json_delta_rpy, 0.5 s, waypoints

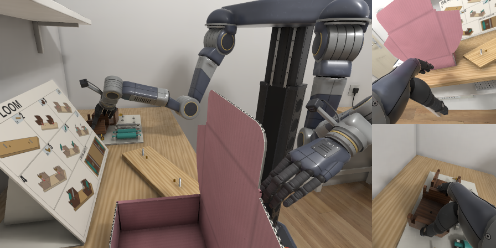R 496 -524 56, 32 -31 -90, -60 -80 6, 96, tips 16 -7 123, 21 109 122, 3 103 125, -13 111 119, -28 104 102. L 442 257 106, 18 -31 -93, -95 20 -25, 96, tips 15 12 123, 21 -106 124, 4 -106 125, -13 -107 122, -28 -104 102. Base. Camera 869 392 391, -67 -66 -34, -71 70 3

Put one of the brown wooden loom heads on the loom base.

{"right": {"position": {"x": -12.2, "y": 82.0, "z": 34.6}, "rotation": {"roll": -0.4, "pitch": 0.0, "yaw": 28.4}, "grip": 0.88, "thumb": {"thumb_x": -4.0, "thumb_y": 18.0, "thumb_z": 2.0}, "index": {"index_x": -0.1, "index_y": -16.6, "index_z": 4.4}, "middle": {"middle_x": 1.9, "middle_y": -14.4, "middle_z": 1.1}, "ring": {"ring_x": 0.9, "ring_y": -4.2, "ring_z": 1.5}, "little": {"little_x": 0.0, "little_y": 1.0, "little_z": -1.0}}, "left": {"position": {"x": -0.3, "y": 0.3, "z": 0.2}, "rotation": {"roll": -0.1, "pitch": 0.0, "yaw": 0.0}}}
